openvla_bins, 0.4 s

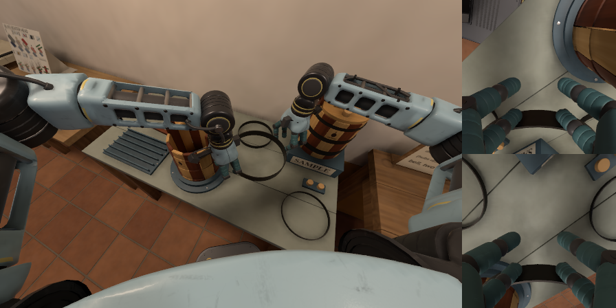R 193 -45 550, -5 59 81, 44 74 -51, 35, tips 19 -26 131, 19 26 131, -19 26 131, -19 -27 131. L -16 40 492, 6 54 84, -45 -73 51, 36, tips 19 26 131, 19 -26 131, -19 -26 131, -19 27 131. Base. Head -9 55. Camera 633, 0 -57 -82

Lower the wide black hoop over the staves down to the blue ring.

96 94 86 123 125 137 82 128 128 128 128 128 128 128 128 128 128 128 128 93 90 88 132 136 127 81 128 128 128 128 128 128 128 128 128 128 128 128 128 128 128 128 128
